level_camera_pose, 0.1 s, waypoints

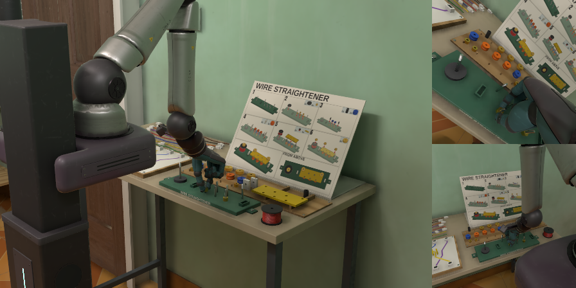R -28 604 1530, 0 100 0, 64 1 77, 1, tips 15 35 125, 16 60 126, 7 43 69, -10 42 61, -21 40 55. Base. Camera 632, 0 30 95, 100 0 0
R493651633500600500564501577001t500500500i500500500m500500500r500500500l500500500 B500500500

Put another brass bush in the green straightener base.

R493653632500600500564500577000t500505499i501496499 B499500500
